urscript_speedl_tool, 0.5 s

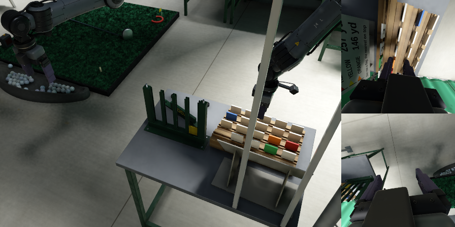R -512 665 858, 0 100 0, -90 0 43, 94. L 299 836 792, 0 100 0, 45 0 89, 32. Base. Camera 1022, -4 72 69, 100 6 0

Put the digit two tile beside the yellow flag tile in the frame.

speedl(in_tool([0.000, 0.000, 0.000, 0.00, 0.00, 0.00]), a=5) # right
rq_move(0) # right
speedl(in_tool([-0.184, 0.069, 0.127, 0.01, 0.00, 0.03]), a=5) # left
rq_move(169) # left
set_base([0.000, 0.000, 0.000])
